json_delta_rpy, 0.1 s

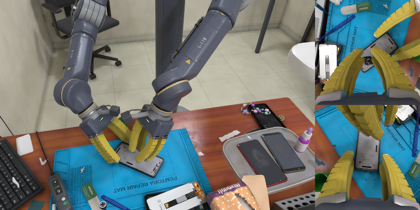R 791 -34 22, 18 62 -77, 96 -27 0, 71. L 826 30 61, 30 -34 -89, -75 -66 0, 19. Camera 1261 165 669, -73 -13 -67, -18 98 0

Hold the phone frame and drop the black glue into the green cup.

{"right": {"grip": 0.62}, "left": {"grip": 0.15}}
